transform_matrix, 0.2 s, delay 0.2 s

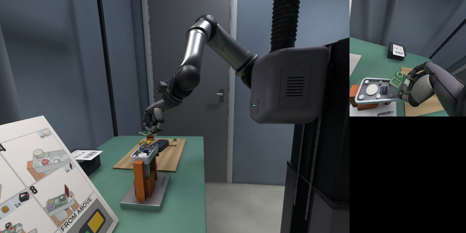R 453 106 174, 21 29 -94, 82 -58 0, 6, tips 15 25 90, 16 50 92, 6 38 52, -8 36 47. Base. Camera 293 585 329, 16 -96 -21, -99 -15 -4
matrix: 0.538 0.818 0.205 0.453 0.765 -0.576 0.289 0.106 0.354 0.002 -0.935 0.174; gripper: 0.006; thumb: 0.015 0.025 0.090; index: 0.016 0.050 0.092; middle: 0.006 0.038 0.052; ring: -0.008 0.036 0.047
base: 0.000 0.000 0.000

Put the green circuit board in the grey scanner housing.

matrix: 0.244 0.965 0.093 0.456 0.903 -0.261 0.340 0.139 0.352 0.001 -0.936 0.178; gripper: 0.000; thumb: 0.015 0.029 0.089; index: 0.016 0.045 0.089
